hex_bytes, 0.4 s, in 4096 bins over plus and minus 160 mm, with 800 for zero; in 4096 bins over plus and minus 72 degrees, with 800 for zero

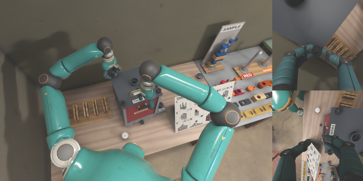R 49 666 333, 0 100 0, -47 0 88, 34, tips 0 -26 145, 12 25 147, -12 25 146. L -137 759 549, 0 100 0, -63 0 -78, 19, tips 0 18 145, 12 -18 146, -12 -18 146. Base. Camera 1109, 1 86 51, 100 -1 0

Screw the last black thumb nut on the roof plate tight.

800800800800800800BAB8008008008008008008008008008007FF7FF7FE7FB8ABCB780086B8138007A580E8007A180F800800800
